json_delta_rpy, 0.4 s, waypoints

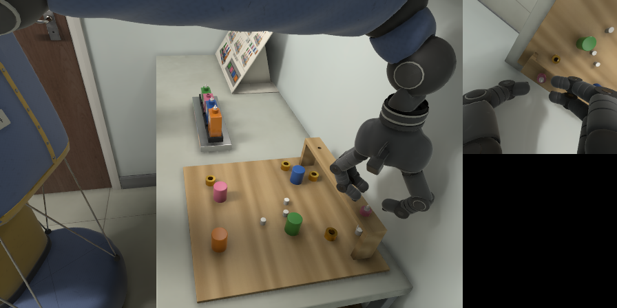R 988 -178 130, 11 3 -99, -77 64 -7, 34, tips 0 -29 159, 15 28 160, -15 27 160. Base. Camera 739 -586 531, -4 78 -62, 99 9 5

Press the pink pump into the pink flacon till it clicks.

{"arm": {"position": {"x": 0.0, "y": 0.0, "z": -4.0}, "rotation": {"roll": 0.0, "pitch": 0.2, "yaw": 0.2}, "grip": 0.21, "thumb": {"thumb_x": 0.0, "thumb_y": 3.4, "thumb_z": 0.0}, "index": {"index_x": 0.0, "index_y": -2.4, "index_z": 0.0}, "middle": {"middle_x": 0.0, "middle_y": -2.4, "middle_z": 0.0}}, "base": {"forward": 0.1, "left": 0.1, "turn_left": 0.0}}
